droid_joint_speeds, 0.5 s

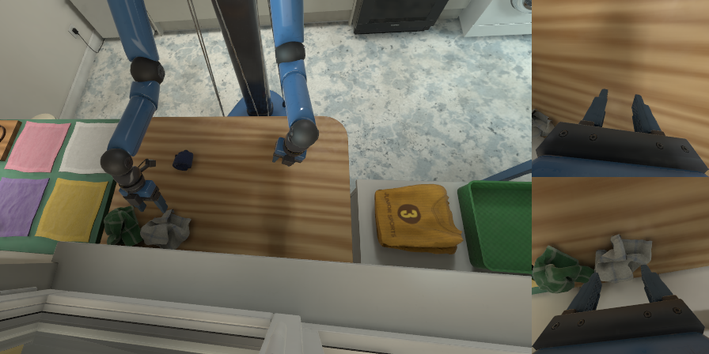R joints 0 28 72 0 -78 0, 688 -217 268, 38 0 -93, 0 100 0, 70. L joints 9 11 93 18 -109 -12, 488 215 239, -5 -31 -95, 13 94 -31, 44. Torso joints 717. Base. Camera 812 276 1028, -31 -14 -94, -8 99 -12

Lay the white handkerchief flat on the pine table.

[-0.01, -0.10, -0.04, -0.01, 0.27, 0.03, 0.52, 0.00, 0.00, 0.00, 0.00, 0.00, 0.00, 0.53, 0.000, 0.000, 0.000, 0.000]
